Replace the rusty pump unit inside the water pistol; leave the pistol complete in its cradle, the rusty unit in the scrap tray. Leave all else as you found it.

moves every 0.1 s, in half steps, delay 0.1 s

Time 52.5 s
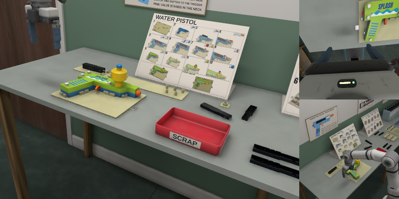C526 R413561466500600500587500451110e382466387

hold
B503500498
B512500494
B523500488
B533499480
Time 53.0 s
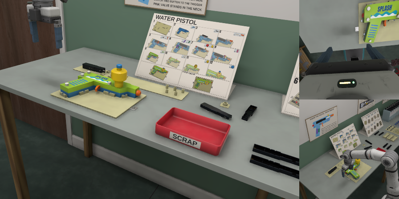C526 R416561470500600500587500451110e385466391

B539499475
B542499472
R502500499 B541498471
B536498473
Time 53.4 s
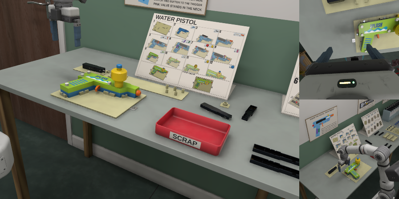C526 R431561483500600500584500446110e396466405

B528497479
B518497488
R497498500
hold
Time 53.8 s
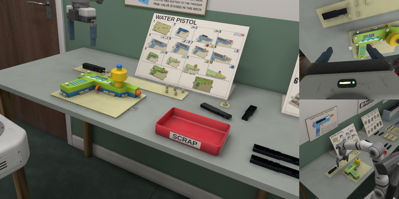C526 R440562488500600500582500443110e401466412

hold
hold
hold
hold
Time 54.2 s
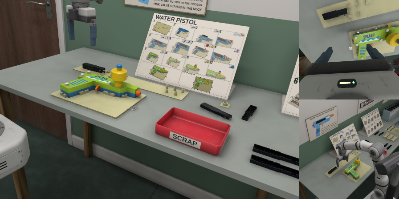C526 R440561487500600500582500443110e401466412

B500500500 E494501
E474505
E446511
E426515
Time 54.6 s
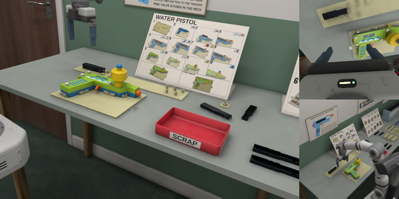C526 R440561487500600500582500443110e401466412

E425515
E447510
hold
hold
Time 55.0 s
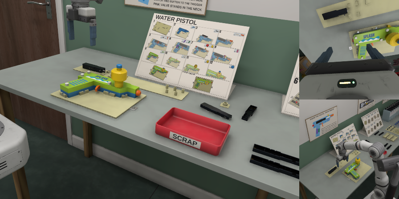C526 R440561487500600500582500443110e401466412

hold
hold
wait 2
R506498492500510500464
R516498483500524500500
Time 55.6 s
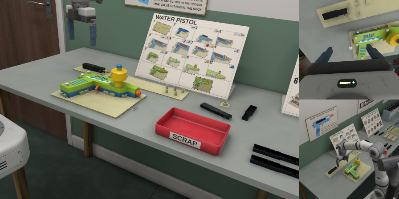C526 R440561487500600500581500442110e401466411

R529496472500540500500
R538494463500554500500
R544496456500564500500
R546498452500568500500
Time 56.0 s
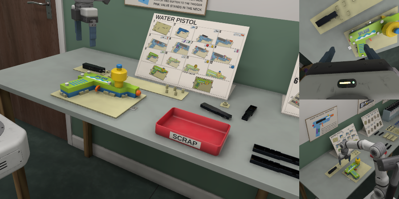C526 R447560481500600500558500418085e402465408

R549498451500570500500
R549498451498570499500
R549500451498570499500
R549500451498570499500
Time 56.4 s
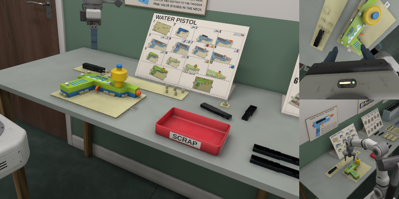C526 R457560470500600500509500400074e403465404

R545500454500566500500
R537500461500556500500
R527498471499540497500
R518498483499526497500
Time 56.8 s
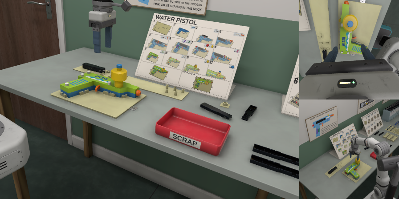C526 R466560461500600500461500408074e405465402

R509500491500514500500
hold
hold
hold
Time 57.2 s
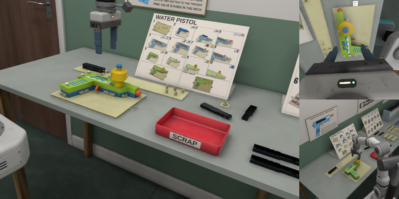C526 R468560460500600500455500411074e405465402

R507504499501520498500
R515510497504544497500
R524514493503564499500
R527516492502576501500
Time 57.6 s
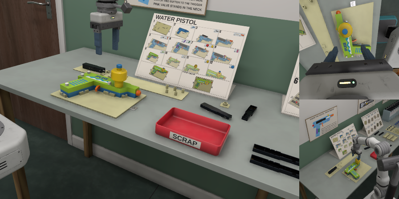C526 R470562459501600501437502422074e407465403

R530518491502580501500
R528518490502580501500
R527518492500582500500
R523522494500582500500
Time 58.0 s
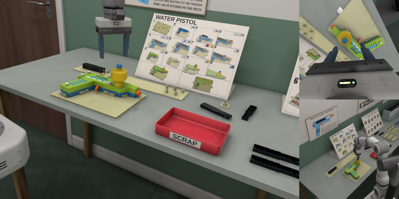C526 R476566457501600502404501472074e411467405

R519532494500578500500
R514544494502574501500
R510554498502570501500
R504558500500566500500
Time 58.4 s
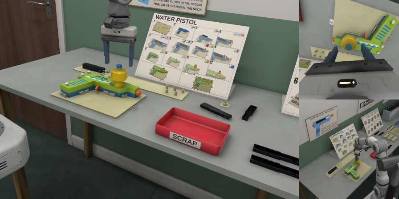C526 R480574456501600502404500529074e416469408

R502552501500558500500
R500542500500548500470
R500524500500528500500
hold
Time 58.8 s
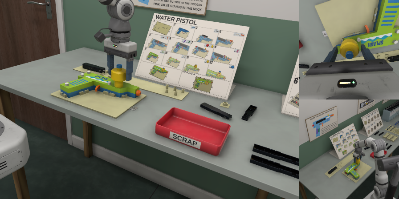C526 R480584456501600501423500564073e420471411

hold
hold
hold
hold
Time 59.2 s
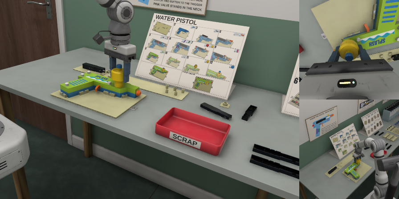C526 R480584456501600501424500565056e420471411

hold
R501498498501454498500
R501498498501406498500
R501498498499388497500
R501498498499388497500
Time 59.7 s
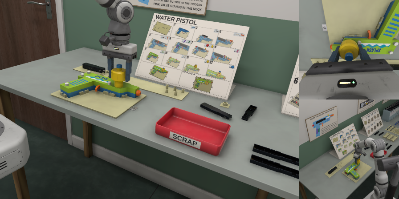C526 R480584457500600502400500507056e420471411

R503498499499388497500
R504498497500386496500
R504498497500386496500
R505498498500386496500
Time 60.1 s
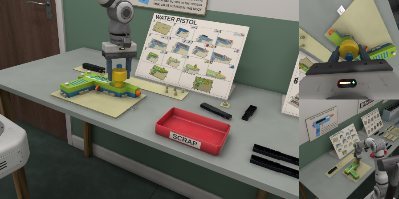C526 R479584456499600501421500439056e420471411

R505498498501386494500
R507498499501386494500
R507498499501388494500
R507498499503388495500
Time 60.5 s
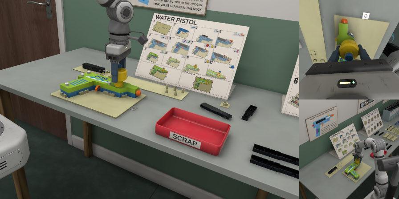C526 R479584456500600500492500400056e420471411

R508498502502386496500
R508498502502386496500
R508498502502386496500
R507498504502388496500
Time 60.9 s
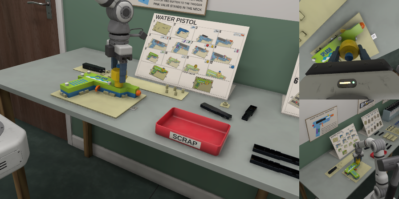C526 R479584455500600500569500428056e420470410

R507498504502388496500
R507498504502386496500
R506498506502386496500
R506498506502388496500
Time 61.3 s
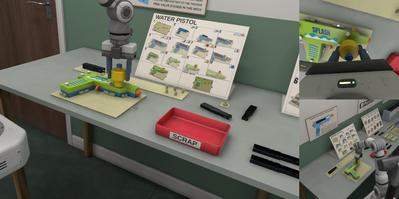C526 R480584455500600500599500512056e420470410

R506498506502388496500
R504498505502386496500
R503498506502386496500
R503498506502386496500
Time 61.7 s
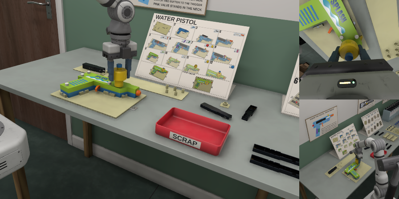C526 R480584455500600500566500575056e420471411

R502498505502386496500
R502498505502388496500
R503498504502388496500
R501498503502394496500
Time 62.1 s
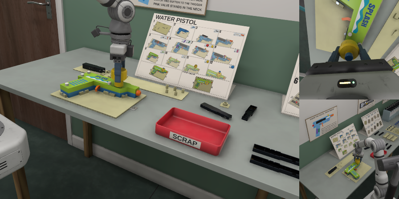C526 R480584456500600500488500599056e421471411

R501498503504434497500
R502498501504476497500
hold
hold
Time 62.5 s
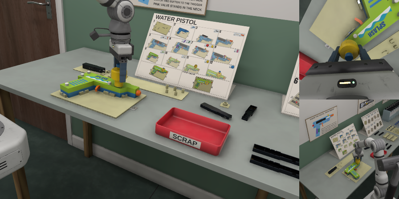C526 R480584456501600500460500592056e420471411

R502498501503500499510
R502498501503500499508
hold
hold
R498500499502508501500
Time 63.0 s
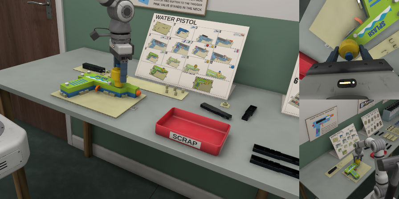C526 R481583456501600501460499591064e420470410

R498500499502546501500
R498500499502588501500
R500500500502608501500
R500500500501610503500
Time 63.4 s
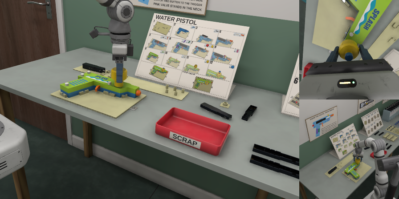C526 R480583456501600502523498597064e420470410

R500500500501612503500
R498500499499612502500
R498500499500610500500
R500500500502610501500
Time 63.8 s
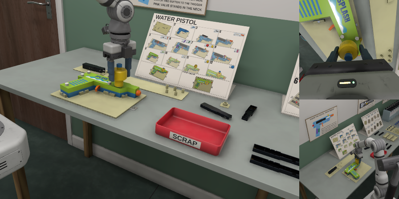C526 R480584456501600501582498557064e420470410

R500500500502612501500
R500500500501612503500
R500500500501610503500
R500500500502610501500
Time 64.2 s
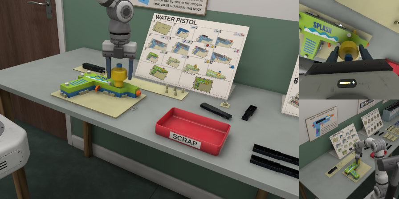C526 R480584456501600501598499478064e420470410

R500498500502612501500
R500498500502612501500
R500500500501612503500
R500500500501610503500
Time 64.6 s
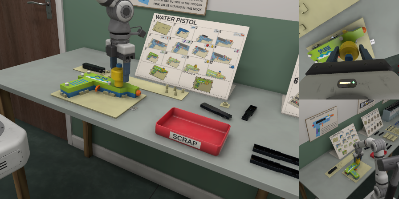C526 R480583456501600501549501413064e420470410

R500500500502610501500
R498500499502612501500
R498500499502612501500
R500500500502610501500
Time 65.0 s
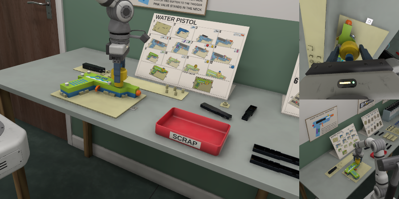C526 R480584456501600501468502405064e420470410

R500500500502610501500
R500498500502612501500
R500498500502612501500
R500500500502610501500
